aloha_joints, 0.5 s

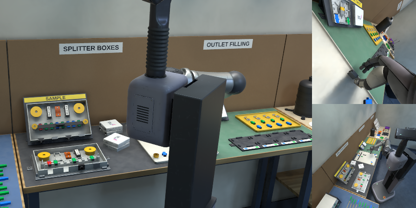R joints 91 134 55 107 39 70 -62, 62 -586 48, 0 0 -100, -55 -84 0, 26, tips 12 20 105, 20 58 105, 5 58 105, -8 34 55. Torso joints 835. Base. Camera -486 1126 857, 40 -85 -36, -89 -44 6
[1.590, 2.338, 0.952, 1.871, 0.673, 1.227, -1.081, 0.32, 0.012, 0.020, 0.105, 0.020, 0.058, 0.105, 0.005, 0.058, 0.105, -0.008, 0.034, 0.055, 0.835, 0.000, 0.000, 0.000]

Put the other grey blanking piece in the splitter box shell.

[1.612, 2.307, 0.925, 1.837, 0.672, 1.219, -1.070, 0.31, 0.012, 0.021, 0.105, 0.020, 0.058, 0.105, 0.005, 0.058, 0.105, -0.008, 0.034, 0.056, 0.835, 0.000, 0.000, 0.000]
